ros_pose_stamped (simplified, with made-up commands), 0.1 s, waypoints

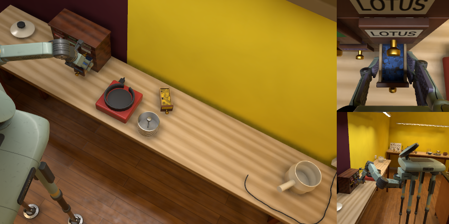R 679 -118 85, 45 -14 -88, -30 -96 0, 53. Base. Camera -261 -571 1377, 51 -1 -86, 19 -97 12
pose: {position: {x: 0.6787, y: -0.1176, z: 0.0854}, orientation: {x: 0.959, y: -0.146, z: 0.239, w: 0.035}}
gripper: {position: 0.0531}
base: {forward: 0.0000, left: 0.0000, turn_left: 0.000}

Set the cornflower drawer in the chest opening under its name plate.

pose: {position: {x: 0.6810, y: -0.1175, z: 0.0854}, orientation: {x: 0.959, y: -0.149, z: 0.238, w: 0.038}}
gripper: {position: 0.0437}
base: {forward: 0.0001, left: 0.0004, turn_left: 0.000}
